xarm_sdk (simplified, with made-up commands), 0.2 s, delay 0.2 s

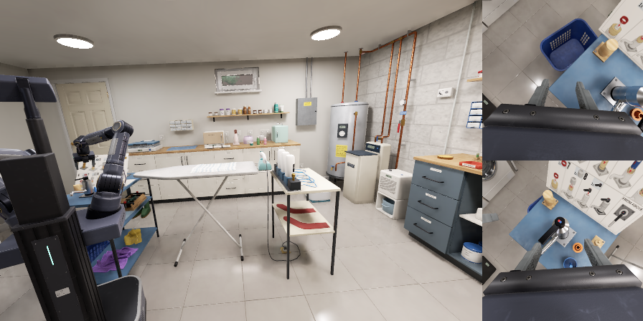R 490 12 245, 52 21 -83, 37 -93 0, 80. L 511 263 174, 48 14 -87, 30 -95 1, 50. Base. Camera -1174 -454 543, 88 -41 -23, -43 -90 -5
right.set_servo_cartesian([489.6, 11.7, 244.8, -179.7, -34.3, 21.6])
right.set_gripper_position(617)
left.set_servo_cartesian([510.7, 262.7, 173.9, 179.7, -29.9, 17.5])
left.set_gripper_position(386)
base.move(0.0, 0.0, 0.0)

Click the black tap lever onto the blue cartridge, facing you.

right.set_servo_cartesian([479.1, 6.6, 254.7, -180.4, -35.2, 26.6])
base.move(0.0, 0.1, 0.0)
